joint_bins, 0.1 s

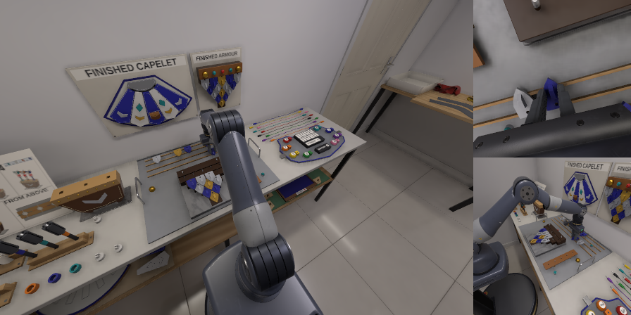R joints 8 62 47 0 71 -8, 669 -86 38, 0 1 -100, 1 100 1, 21. Torso joints 468. Base. Camera 13 115 675, 61 -33 -72, -48 -88 0

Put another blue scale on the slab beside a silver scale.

128 128 128 128 128 128 49 128 128 128 128
